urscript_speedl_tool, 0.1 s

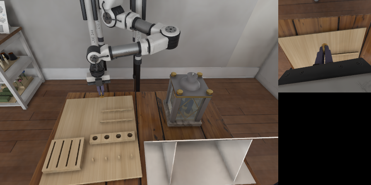R -188 562 618, 0 100 -1, 97 0 23, 5. Base. Camera 646, 2 67 74, 100 -3 0

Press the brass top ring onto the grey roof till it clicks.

speedl(in_tool([-0.115, 0.209, -0.154, 0.00, -0.01, -0.72]), a=5)
rq_move(255)
set_base([0.000, 0.000, 0.00])
